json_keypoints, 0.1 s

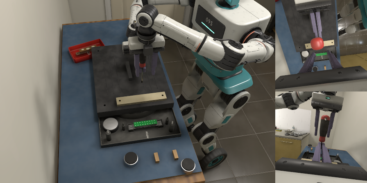R 511 48 232, 27 96 -6, 96 -27 0, 5. L 527 110 272, 0 0 -100, -96 27 0, 54. Base. Camera 901 808 1020, -30 -61 -74, -90 43 1
{"right": {"points": [478.0, -66.7, 239.1, 498.8, 51.9, 232.1, 522.9, 45.0, 232.0]}, "left": {"points": [527.4, 109.7, 392.1, 491.9, 119.6, 272.1, 563.0, 99.6, 272.1]}, "base": [0.0, 0.0, 0.000]}

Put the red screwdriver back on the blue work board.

{"right": {"points": [464.8, -116.9, 245.9, 487.2, 1.3, 239.2, 506.8, -4.2, 239.2]}, "left": {"points": [527.0, 109.4, 392.1, 491.7, 119.4, 272.1, 562.8, 99.5, 272.2]}}
